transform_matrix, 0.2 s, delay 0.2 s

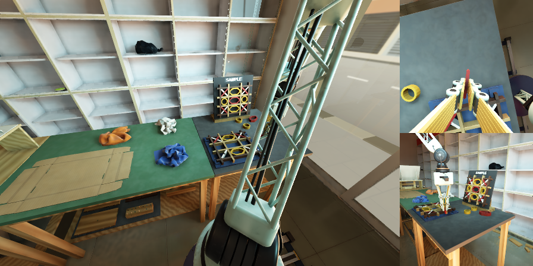R 174 -688 99, -1 -2 -100, -56 83 -1, 8. Base. Camera 37 145 651, 52 -59 -61, -75 -66 0
matrix: -0.826 -0.563 -0.008 0.174 -0.563 0.826 -0.018 -0.688 0.017 -0.010 -1.000 0.099; gripper: 0.008
base: 0.000 0.000 0.000

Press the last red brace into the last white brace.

matrix: -0.892 -0.453 -0.005 0.217 -0.453 0.892 0.003 -0.594 0.003 0.005 -1.000 0.099; gripper: 0.000
